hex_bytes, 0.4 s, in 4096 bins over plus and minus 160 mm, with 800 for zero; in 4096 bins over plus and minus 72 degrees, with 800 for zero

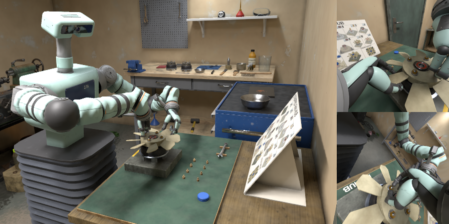R -110 448 1026, 1 100 -2, 19 1 98, 5, tips 15 27 90, 15 53 91, 5 37 57. L -22 463 1072, -46 76 -45, -70 0 71, 19, tips 13 -17 104, 13 -61 105, 5 -36 63. Base. Camera 583, -1 32 95, 100 4 0

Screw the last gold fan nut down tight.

8028178017EF8025D6F3B8008008007F17FF803800800800800800800800800800CE4800800800800800800800800800800800800
